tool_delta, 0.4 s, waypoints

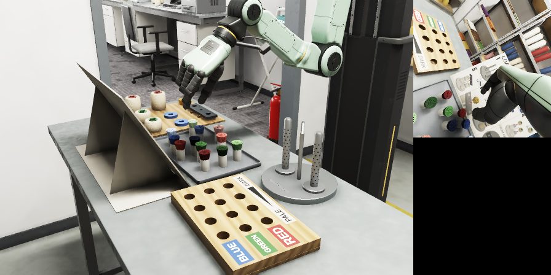R -38 317 978, -32 93 16, -59 -7 -80, 26, tips 19 25 149, 20 87 150, 8 52 89, -13 49 80. Camera 504, -1 40 92, 100 2 0

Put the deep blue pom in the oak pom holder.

R454484608498482486500t500500500i499501500m500500500r500500500
